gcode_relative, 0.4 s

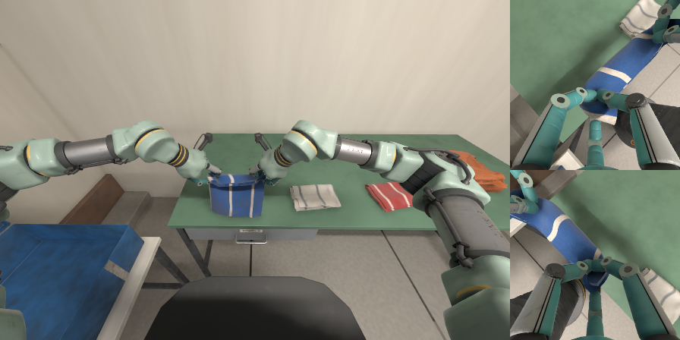R 530 -15 1058, 40 39 -83, 32 -90 -28, 3, tips 0 -10 144, 6 -3 141, -10 6 144. L 530 141 1058, 40 -40 -83, -32 -91 28, 2, tips 0 11 144, 6 -1 143, -9 -5 144. Base. Head 0 42. Camera 110 1 1464, 74 0 -67, 0 -100 0

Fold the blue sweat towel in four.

T1 G91 G1 X35.1 Y0.9 Z-17.9 A0.1 B0.1 C0.1 S29.7
T2 G91 G1 X35.0 Y-0.2 Z-17.7 A-0.3 B0.1 C-0.2 S31.4
